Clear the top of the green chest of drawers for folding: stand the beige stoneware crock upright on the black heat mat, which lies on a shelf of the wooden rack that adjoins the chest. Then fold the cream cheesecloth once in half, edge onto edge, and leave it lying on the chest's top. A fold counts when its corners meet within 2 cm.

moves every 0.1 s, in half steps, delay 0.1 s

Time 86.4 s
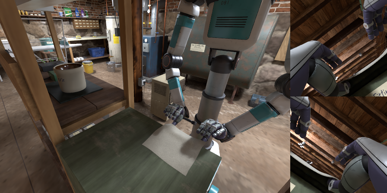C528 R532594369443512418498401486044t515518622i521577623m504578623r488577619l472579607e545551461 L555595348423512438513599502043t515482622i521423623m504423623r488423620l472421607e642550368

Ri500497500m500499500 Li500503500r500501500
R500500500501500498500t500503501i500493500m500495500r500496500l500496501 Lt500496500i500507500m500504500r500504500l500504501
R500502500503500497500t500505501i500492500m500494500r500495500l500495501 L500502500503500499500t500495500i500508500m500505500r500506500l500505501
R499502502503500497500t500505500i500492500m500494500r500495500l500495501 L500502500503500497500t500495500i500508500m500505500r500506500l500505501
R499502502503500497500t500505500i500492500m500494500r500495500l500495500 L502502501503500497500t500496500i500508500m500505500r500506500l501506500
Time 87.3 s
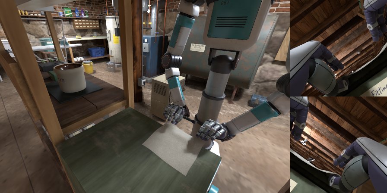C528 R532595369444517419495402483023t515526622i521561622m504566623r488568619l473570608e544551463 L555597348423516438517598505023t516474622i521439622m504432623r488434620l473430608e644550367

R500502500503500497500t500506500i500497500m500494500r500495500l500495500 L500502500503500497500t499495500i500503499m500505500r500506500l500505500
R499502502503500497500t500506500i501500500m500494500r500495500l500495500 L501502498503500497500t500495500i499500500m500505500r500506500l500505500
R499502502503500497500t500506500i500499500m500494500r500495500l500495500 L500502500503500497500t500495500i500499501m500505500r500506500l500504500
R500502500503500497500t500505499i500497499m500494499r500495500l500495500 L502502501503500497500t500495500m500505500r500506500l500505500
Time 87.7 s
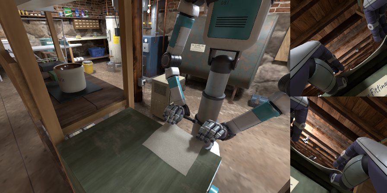C528 R532596369444520419493402481012t515532622i521558622m504560623r488563619l473564608e544551464 L555597348423519438518598507014t515469622i521443622m504438623r488440620l472436608e645549367

R500502500503500497500t500506500i500495499m500494500r500495500l500495500 L502502501503500497500t500495500i500501500m500505500r500506500l500505500
R500502500503500497500t500505500i500497499m500495500r500495500l500495499 L502502501503500497500t500495500i500504499m500505500r500506500l500505500
R499502502503500497500t500504500m500495500r500495500l500495499 L500502500503500497500t500494500i500504499m500505500r500505500l500505499
R501502503503500497500t500506500i500496499m500495500r500495500 L500502500503500497500t500495500i500504499m500505500l500505499
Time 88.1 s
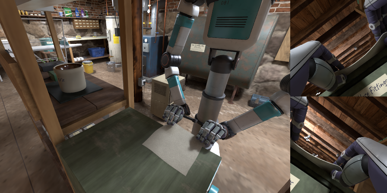C528 R531597369445524420490403478000t515538623i521555621m504552623r488556620l473557607e543551466 L555598348424523439521597510003t515462622i521443622m504445623r488449620l472443608e646549366

R501502503503500497500t500507499r500495500l500499500 L502502501503500497500t500495500m500505500l500504499
R502502501503500497500t500503499i500495499r500495500 L502502501503500497500t500494499i500503499m500506499l500501500
R500502500503500497500i500495498m501496498 L502502501503500497500t500492499i500504499l500503500
R500502500503500497500t500510496i499497499m501495497l500497499 L500504500503500497500t500496499
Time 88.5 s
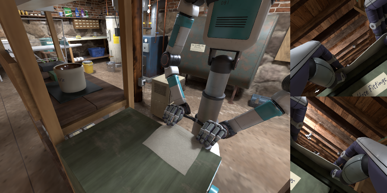C528 R532598369446527421488404476000t515539624i522553621m503551625r488549620l473554607e543550467 L555599348425526440523596512000t515460623i521445621m504448624r488452620l472448607e648549366

R499502502t501514495i499496499m501494497l500496499 Li500503499m500504498
Li500505499m500504498
R500500500
Li500505498
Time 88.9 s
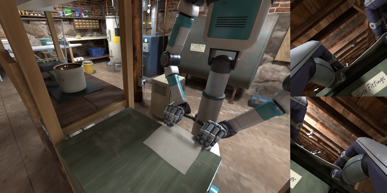C528 R532598370446529421486404474000t516539623i521553621m504550624r488547620l473551606e543550468 L555599348425528440525596514000t514461624i522447621m503448624r488452620l472450606e648549366

Lt501492497i499502499m501504498
Lt501487495i499504499m501506498
hold
Lm500506497
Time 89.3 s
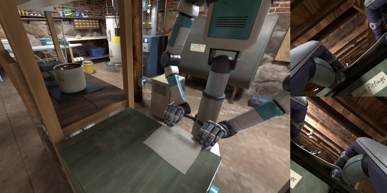C528 R532598370446529421486404474000t516539623i521553621m504550624r488547620l473550606e543550468 L555599348425528440524596514000t514460624i521446621m504448625r488452620l472450606e648549366

R500498500503500499500 L500498500503500499500i500505498
R498488499509502493500 L499486496509502493500t502487495
R497476497515502486500 L498474493516504485500
R498468495520504480500 L497464490520504480500
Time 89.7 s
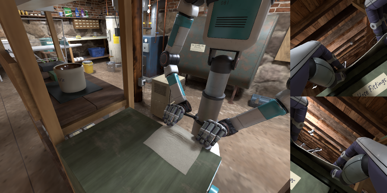C528 R531597369446535423482406470000t516539623i521553621m504550624r488547620l473550606e542550470 L555598347426533442528594518000t515459623i522446621m503449624r488452620l472450606e651548365

R496464494524504475500 L496458488523504476500
R492464493526502475500 L492460487526504475500
R487470489526502475500 L488466485526502473500
R484474486526500473500 L485472484526502473500
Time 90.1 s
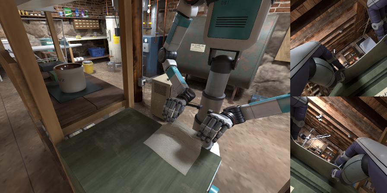C528 R530590368453557433466418454000t516539623i521553621m504550624r488547620l473550606e539547481 L554590345432556452545583534000t515459623i522446621m503449624r488452620l472450606e663542357

R482476485526500473500 L483476483526502473500
R481478483524500475500 L483478481526500473500
R481480483524500475500 L481478481524500475500
R480484480526500473500 L480482480524500475500e483482458
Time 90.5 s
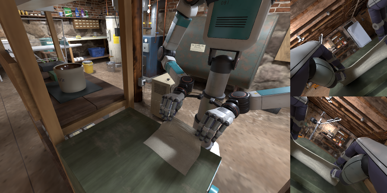C528 R527586365466577446451436440000t516539623i521553621m504550624r488547620l473550606e538545484 L550586342445577466560564548000t515459623i522445621m503449624r488452620l472450606e667538353

R478490479526500473500 L478488477526500473500e471480449
R476492479526500473500 L476492477527500471500e466478447
R478494479526500473500 L476492477526500473500e459478447
R478494477526498473500 L478494477526500473500
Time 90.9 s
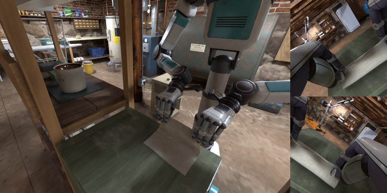C528 R523584361480590460442457431000t517539623i521553621m504550624r488547620l473550606e530544478 L546584338460589480569544557000t515459623i522445621m503449624r488452620l472450606e662534343

R478498477526498473500 L478498477527500471500
R476500479526500473500 L476500477527500471500
R476504479526500473500 L476502477526500473500
R476504477526500473500 L476504477526500473500
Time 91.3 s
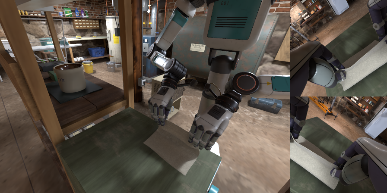C528 R518584356501598481436486424000t517539623i521553621m504550624r488547620l473550606e520541467 L541584333481598502576514564000t515459623i522445621m503449624r488452620l472450606e652529333

R477506475526500473500 L475508474526500473500
R475512476525500473500 L475512474526500473500
R473518475525500473500 L475518474526500473500
R471526473524500475500 L471526473524500475500
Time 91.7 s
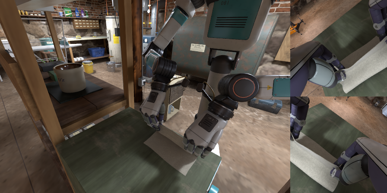C528 R514587351521598500436514424000t517539623i521553621m504549624r488547620l473550606e514538455 L537587328501598521576486563000t515459623i522445621m503449624r488452620l472450606e639524326

R474530472523500476500 L471532473521500476500
R478528477517500483500 L476530477517500483500
R483522483510500489500 L485522484512498490500
R492512493 L492510493
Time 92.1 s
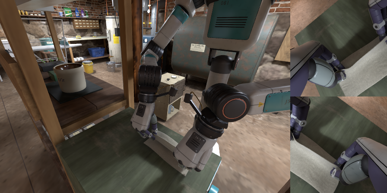C528 R509593346536592515440535428000t517539623i521553621m504549624r488547620l473550606e512534441 L532593323515592536572465560000t515459623i522445621m503449624r488452620l472450606e624523326

L498504499501500498500
hold
hold
R500498500i500496499m500496498l500499500 L500496500t501489496
R500496500t499505497i500501500m500502499r499507501l498505501 Lt501496497i499500500m501498499r499494501l499494501
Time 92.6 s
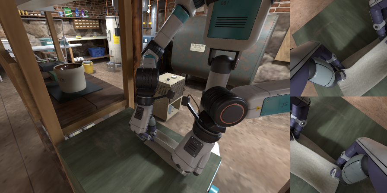C528 R508594346537591516441537428000t517539623i521553621m504549624r488547620l473550606e512534438 L531594323517591537571463559000t515459623i522445621m503449624r488452620l472450606e621523326

R500494500t498492499i500512502m500514501r499516501l498516502 L500494500t500509499i499490502m500485501r499484501l499484502
R498492499t498483499i500518502m500521500r499525501l499521502 L500492500t500518499i499483502m501482500r500477500l500479502
R498492499t499482500i500517501m500519499r500517499l502515501 L499492497t500519500i500484502r500482499l501483500
R498494499m500512498r501508499l501511500 L499494497t500512500m500490499r501490499l501490500e498492493
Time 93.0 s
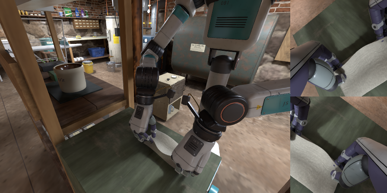C528 R508593346537592516441537428007t516537622i521560622m504557624r487558621l471560608e512534438 L531593323517591537571463559007t515462622i521440622m503440624r487441621l471440608e622522326

R497494497r501504499l501506499 L497494497m500495499r501496499l501494499
R496492494t500499500m500502500 L495492496m500497499
R494492494 L493492495
R492492493 L492490493
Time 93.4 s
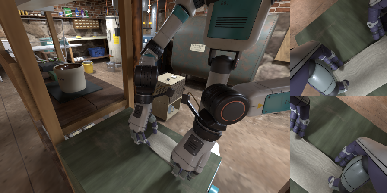C528 R507592345537592516440536428036t515522622i521573623m504573623r487573620l473575608e512533437 L530592322517591537571463559035t515478622i521427623m504427623r488427620l472425608e621521325

R489490490 L489488490
R488484487 L486484486499500502500
R488476487497500503500 L486476486496500505500
R490464488493500508500 L489466490493500508500
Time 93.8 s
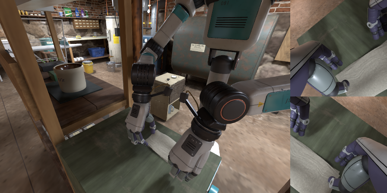C528 R505590343537592516441536428036t515522622i521573623m504573623r487574620l473575608e511532435 L528590320516591537572463559036t515478622i521427623m504427623r488427619l472424608e619520325

R495448496490500511500e483490517 L497448497488500510500
R504432506488500515500 L507432505485500512500
R517426519486500514500 L520426516487500512500
R529428532487500512500 L530428528487500512500
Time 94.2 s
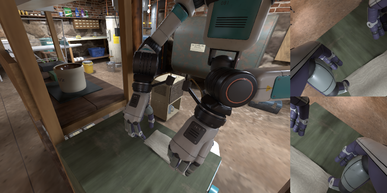C528 R503579341529595509438526426036t515522622i521573623m504573623r487574620l473575608e508530438 L527579318509595529574474562036t515478622i521427623m504427623r488427619l472424608e623517322

R534438542490500511500 L541436534488500510500
R537448545492500510500 L546448538490500509500
R535462544495500509500 L545462535494502506500
R530472540496500505500 L541474529496502505500e541488493
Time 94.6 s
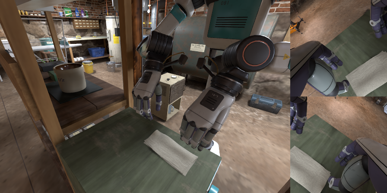C528 R510565349521598501436514424036t515522622i521573623m504573623r487574620l473575608e506531448 L534565324501598520576486564036t515478622i521427623m504427623r488427619l472424608e635515319

R523480531497500503500 L532480522497500503500
R515486522 L524486517
R509492512 L512494508500500500500
R503498503 L503498503
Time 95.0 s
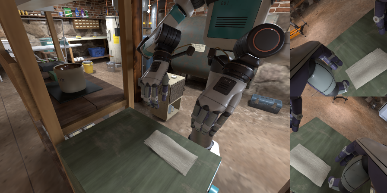C528 R515560356517598498435510424036t515522622i521573623m504573623r487574620l473575608e506531455 L542560329498599517576490564036t515478622i521427623m504427623r488427619l472424608e642514319

hold
hold
hold
hold
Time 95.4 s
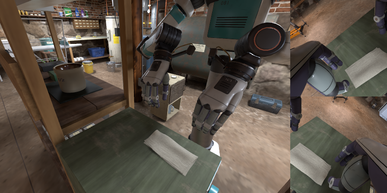C528 R515560356518598498435510424036t515522622i521573623m504573623r487574620l473575608e506531455 L542560330498598517576490564036t515478622i521427623m504427623r488427619l472424608e643514319

hold
hold
hold
hold
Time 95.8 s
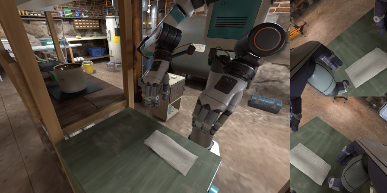C528 R515560356518598498436510424036t515522622i521573623m504573623r487574620l473575608e506531455 L542560330498598517576490564036t515478622i521427623m504427623r488427619l472424608e643514319

hold
hold
hold
hold
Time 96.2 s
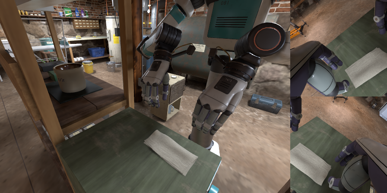C528 R515560356518598498436510424036t515522622i521573623m504573623r487574620l473575608e506531455 L542560330499598517576490564036t515478622i521427623m504427623r488427619l472424608e643514319

done
